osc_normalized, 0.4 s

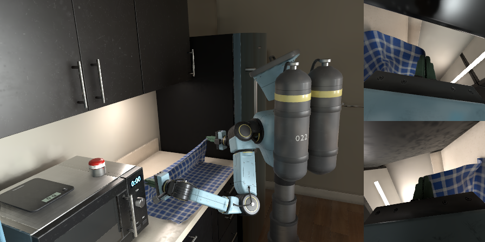R 472 224 1089, 85 52 -6, -6 -2 -100, 2. L 58 694 1081, 84 54 -7, 5 5 100, 2. Camera -1141 861 1678, 93 -27 -26, -30 -95 -7

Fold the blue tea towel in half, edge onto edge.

[-0.272, -0.283, -0.320, -0.073, 0.109, 0.108, 1.00, -0.196, -0.182, -0.329, -0.144, 0.246, -0.174, 1.00]
